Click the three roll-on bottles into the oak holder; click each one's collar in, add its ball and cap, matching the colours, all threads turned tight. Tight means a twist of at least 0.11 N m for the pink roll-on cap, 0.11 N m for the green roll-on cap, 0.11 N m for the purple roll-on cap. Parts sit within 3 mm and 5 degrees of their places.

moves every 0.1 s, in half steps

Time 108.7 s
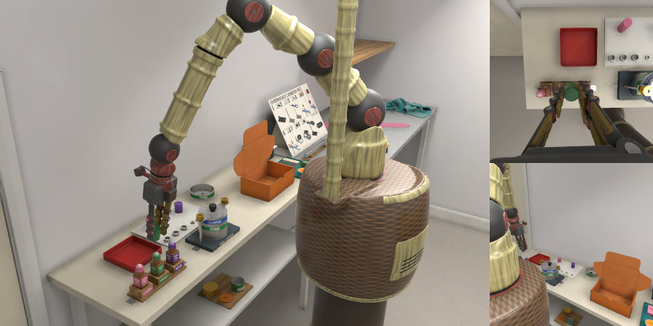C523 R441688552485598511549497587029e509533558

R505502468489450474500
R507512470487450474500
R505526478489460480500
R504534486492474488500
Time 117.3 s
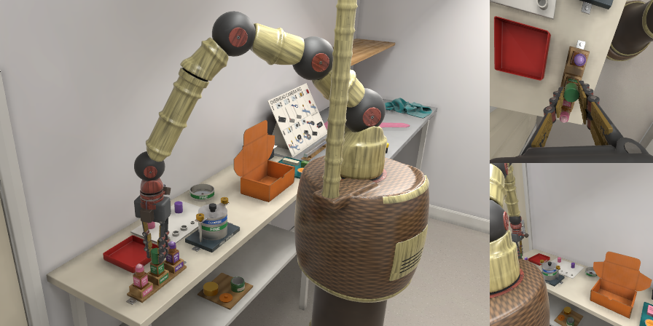C523 R441703546501600500595500469029e500547559

R506498500500582500500
R506498500500604500500
R506498500500608500500
R506498500500608500500
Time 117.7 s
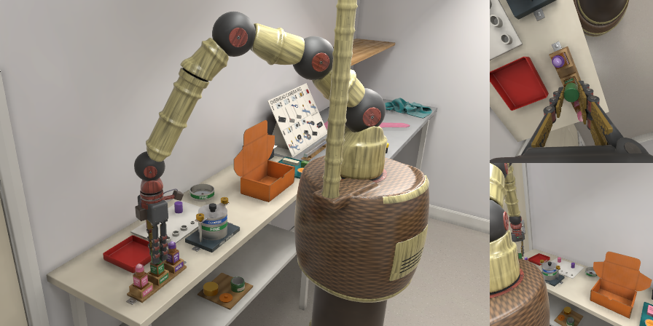C523 R441703546501600500552500415029e500547559

R506498500500608500500
R504498500500610500500
R504498500500610500500
R504498500500610500500
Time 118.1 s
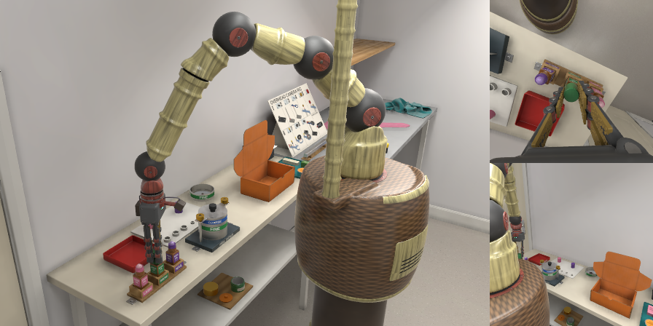C523 R441704546500600500479500402029e500548559

R504498500500608500500
R504498500500608500500
R504498500500606500500
R504496500500606500500
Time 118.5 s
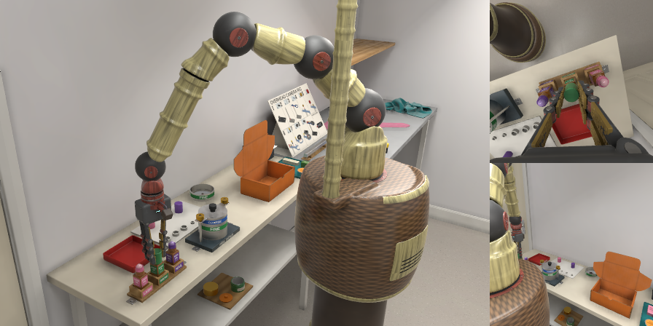C523 R441704546500600499418500443029e501548559

R504496502500608500500
R504496502500608500500
R504496502500608500500
R506496502502606500500
